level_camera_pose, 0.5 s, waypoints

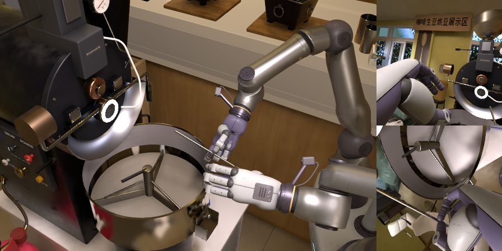R 72 737 729, -35 -10 -93, -27 96 0, 0, tips 17 42 113, 24 57 113, 6 31 79, -11 28 70. L 74 642 583, -57 46 68, 79 53 31, 40, tips 17 -23 137, 25 -79 138, 6 -80 138, -14 -80 134. Camera 1293, 0 65 76, 100 -1 0
R518684432465490407473596500000t500500500i500500500m500500500r500500500 L519661396443546568579553531040t500500500i500500500m500500500r500500500

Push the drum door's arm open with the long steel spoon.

R494673416451470418483595475000t501507496i500495497 L515660392422536552563548561039m500501500
